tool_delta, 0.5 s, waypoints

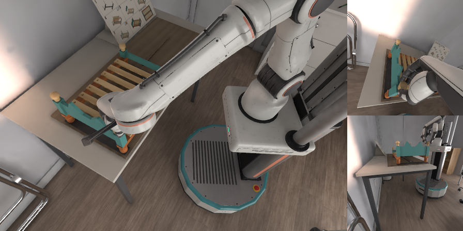R -151 627 338, -1 100 -2, -55 1 83, 23, tips 22 43 177, 34 86 178, 8 88 178, -14 59 81, -31 59 73. Base. Camera 1617, 7 84 54, 100 -8 0

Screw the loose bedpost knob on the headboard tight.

R500500500499499620486t501514496i499494498m500495498r499502499l500500499 B500500500
